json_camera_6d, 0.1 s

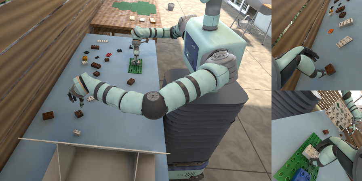R 2 -210 1298, -8 76 65, -8 64 -76, 26, tips 12 20 104, 18 58 105, 3 59 105. L -277 57 855, -9 76 65, 76 47 -45, 40, tips 13 -13 104, 18 -66 105, 3 -66 105. Base. Camera 1448, 9 -76 -65
{"right": {"position": [0.002, -0.210, 1.298], "rotation": [0.993, 0.116, -0.008, -0.081, 0.640, -0.764], "gripper": 0.026, "thumb": [0.012, 0.020, 0.104], "index": [0.018, 0.058, 0.105], "middle": [0.003, 0.059, 0.105]}, "left": {"position": [-0.277, 0.057, 0.855], "rotation": [0.645, -0.452, 0.616, 0.759, 0.470, -0.450], "gripper": 0.040, "thumb": [0.013, -0.013, 0.104], "index": [0.018, -0.066, 0.105], "middle": [0.003, -0.066, 0.105]}, "base": [0.000, 0.000, 0.000]}

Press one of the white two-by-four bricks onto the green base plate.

{"right": {"position": [0.002, -0.206, 1.301], "rotation": [0.993, 0.115, -0.008, -0.080, 0.641, -0.763], "gripper": 0.011, "thumb": [0.016, 0.047, 0.095], "index": [0.017, 0.041, 0.100], "middle": [0.004, 0.050, 0.102]}, "left": {"position": [-0.277, 0.057, 0.855], "rotation": [0.645, -0.452, 0.616, 0.759, 0.470, -0.450], "gripper": 0.040, "thumb": [0.013, -0.013, 0.104], "index": [0.018, -0.066, 0.105], "middle": [0.003, -0.066, 0.105]}, "base": [0.000, 0.000, 0.000]}
